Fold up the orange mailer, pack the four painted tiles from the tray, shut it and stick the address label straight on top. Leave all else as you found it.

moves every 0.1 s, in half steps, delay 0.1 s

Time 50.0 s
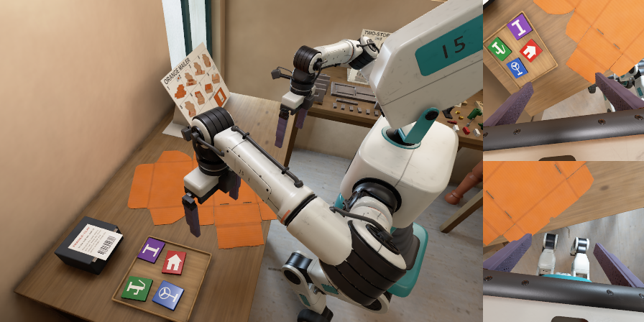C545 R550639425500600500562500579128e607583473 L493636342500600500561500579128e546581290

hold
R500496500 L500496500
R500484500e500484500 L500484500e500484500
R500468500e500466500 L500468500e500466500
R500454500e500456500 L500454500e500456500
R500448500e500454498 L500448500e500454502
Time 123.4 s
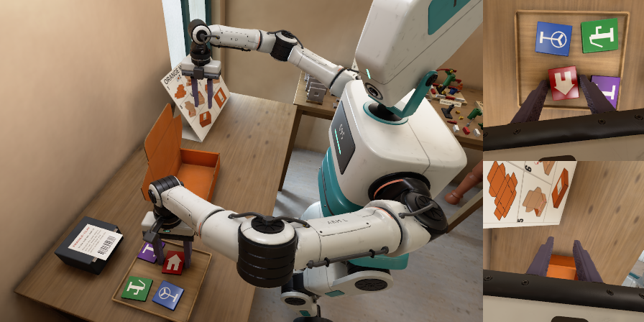C545 R472638464500600500599500488040e542586486 L464684330499598479400500508061e516590297

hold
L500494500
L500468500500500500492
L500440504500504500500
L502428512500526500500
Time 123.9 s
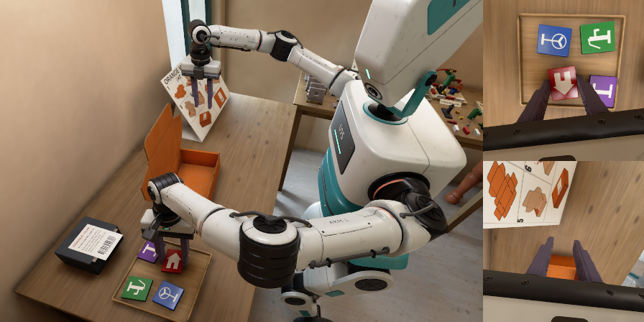C545 R472638464500600500599500488040e542586486 L464679330498598479400500508055e517588297

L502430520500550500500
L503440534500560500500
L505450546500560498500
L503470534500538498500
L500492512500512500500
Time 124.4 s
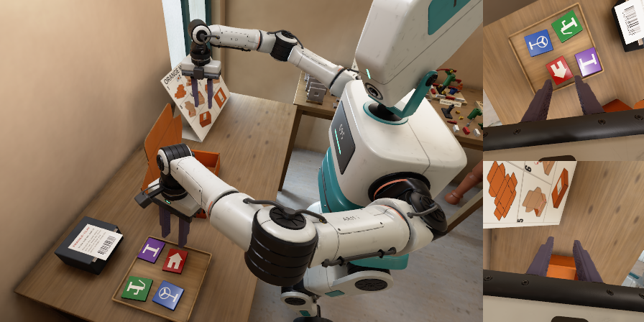C545 R472638464500600500599500488040e542586486 L465662339489598482415500553046e519580295

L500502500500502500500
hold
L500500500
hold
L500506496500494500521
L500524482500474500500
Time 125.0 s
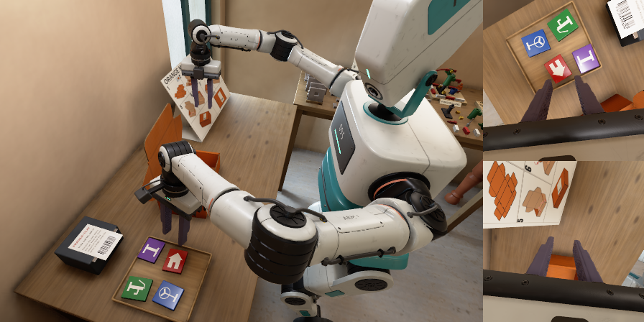C545 R472638464500600500599500488040e542586486 L465662339489598482415500553046e519580295

L497544470500456500500
L497552466500448500500
L499550468500452502500
L500550482500472502500
L500550494
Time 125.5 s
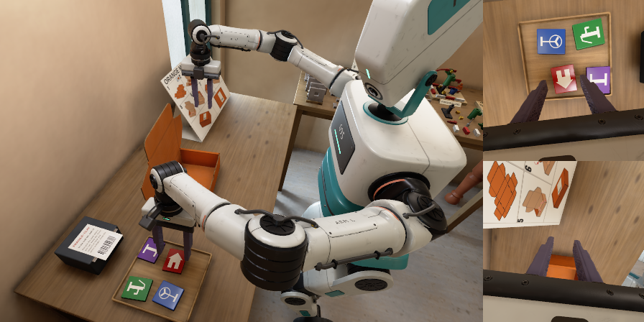C545 R472638464500600500599500488040e542586486 L464674331496598480402500517067e518585295

L500546500
L500538500500500500481
L500520500
hold
hold
